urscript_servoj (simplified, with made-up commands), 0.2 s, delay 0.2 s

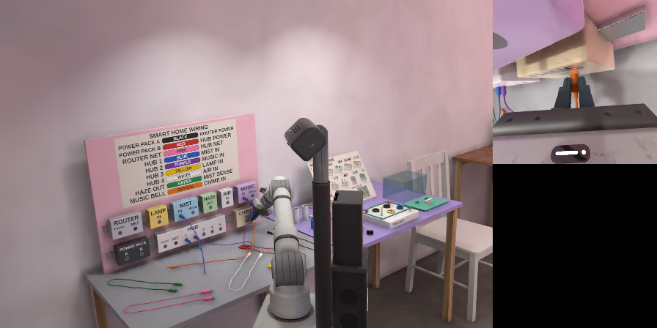R joints 76 61 52 47 67 -46, 392 -691 827, 69 5 -73, -53 -65 -55, 11. Torso joints 361. Base. Camera -231 1455 1691, 27 -93 -25, -96 -26 -6
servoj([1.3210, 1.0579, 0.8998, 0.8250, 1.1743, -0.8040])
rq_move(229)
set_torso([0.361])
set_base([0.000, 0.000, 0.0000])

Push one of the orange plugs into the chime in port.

servoj([1.3223, 1.0532, 0.9101, 0.8271, 1.1700, -0.8087])
rq_move(195)
set_base([0.000, 0.000, 0.0001])
